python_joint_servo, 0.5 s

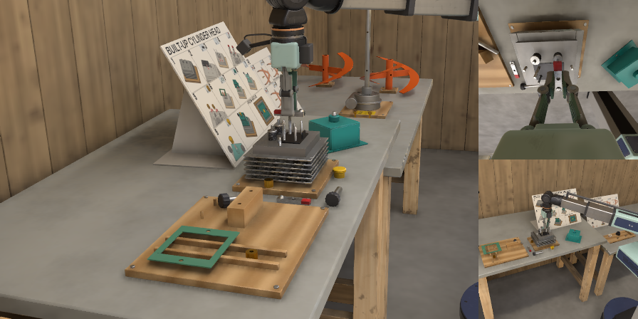R joints -47 96 150 146 0 -96 -134, 565 549 132, 0 0 -100, 2 -100 0, 12. Torso joints 604. Base. Camera 205 1755 446, 35 -88 -32, -94 -35 -4
arm.servo_j([-0.818, 1.673, 0.150, 0.146, -0.001, -1.673, -2.341])
arm.gripper.move(0.012)
torso.move(0.604)
base.move(0.000, 0.000, 0.000)

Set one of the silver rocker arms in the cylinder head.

arm.servo_j([-0.819, 1.651, 0.149, 0.145, -0.001, -1.650, -2.340])
arm.gripper.move(0.000)
